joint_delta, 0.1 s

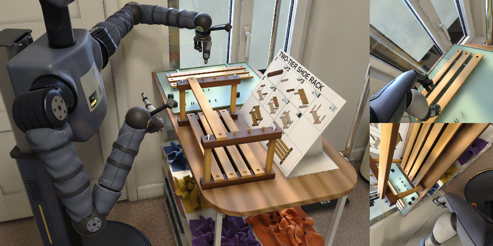R joints 14 12 -42 138 51 -85 132, 275 114 146, -30 95 0, 40 13 -91, 96, tips 15 -12 123, 21 106 124, 4 106 125, -13 107 122, -28 104 102. L joints 116 84 -116 104 58 -103 108, 428 571 146, 0 -1 -100, 5 -100 1, 38, tips 15 -20 125, 24 -73 125, 6 -73 125, -10 -40 66, -21 -40 59. Torso joints 687. Base. Camera 524 -968 806, -10 83 -55, 99 12 -1

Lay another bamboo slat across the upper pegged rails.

R500500500500501500500500t500500500i500500500m500500500r500500500l500500500 L466502498413489542500501t500501500i500500500m500500500r500500500l500500500
